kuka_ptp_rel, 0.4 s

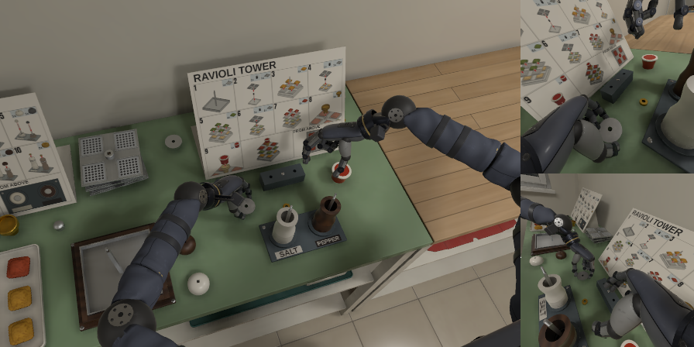R joints 86 43 -89 79 119 -54 -7, 601 -131 153, -30 35 -89, 76 64 -1, 64, tips 15 7 124, 24 86 125, 7 86 125, -10 40 66, -21 40 60. L joints 73 30 -90 68 111 -40 -7, 619 57 17, -28 -35 -89, -79 61 0, 28, tips 15 -17 124, 15 -76 125, 6 -44 73, -10 -40 65, -21 -39 58. Torso joints 708. Base. Camera 158 266 1015, 46 -24 -85, -35 -93 7

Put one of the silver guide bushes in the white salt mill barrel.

R: PTP_REL {A1 0.02, A2 0.04, A3 -0.01, A4 0.08, A5 -0.02, A6 0.02, A7 0.04}
R: GRIP(64.3)
L: PTP_REL {A1 1.22, A2 0.56, A3 0.11, A4 1.20, A5 -0.42, A6 -0.77, A7 1.48}
L: GRIP(11.9)
L: SET_thumb({thumb_x -0.1, thumb_y -1.9, thumb_z -0.4})
L: SET_index({index_x -0.2, index_y 2.5, index_z -0.4})
L: SET_middle({middle_x 1.0, middle_y -0.1, middle_z -3.8})
L: SET_ring({ring_x 0.1, ring_y 0.1, ring_z -2.7})
L: SET_little({little_x 0.8, little_y -0.5, little_z -1.3})
